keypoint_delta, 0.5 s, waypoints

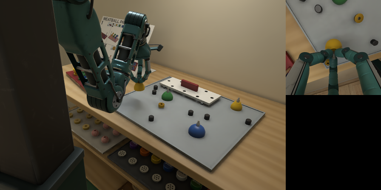R -4 353 809, 2 100 -1, -12 0 -99, 6, tips 0 -10 152, 11 6 152, -9 5 152. Base. Camera 468, 2 47 88, 100 -3 0

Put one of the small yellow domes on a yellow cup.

R396484664492499498505500510t500514492i482490489m519489488 B500500500
